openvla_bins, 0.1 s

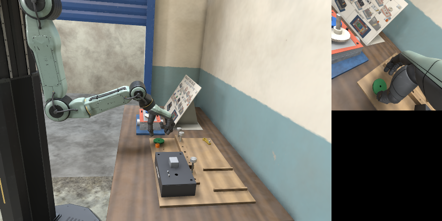R -31 108 1132, -4 94 34, 90 -12 43, 64, tips 19 14 149, 30 97 150, 8 98 150, -13 48 80. Base. Camera 1343, 7 -94 -32

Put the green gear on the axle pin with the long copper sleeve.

128 134 127 128 128 128 143 128 128 128 128 128 128 128 128 128 128 128 128 128 128 128
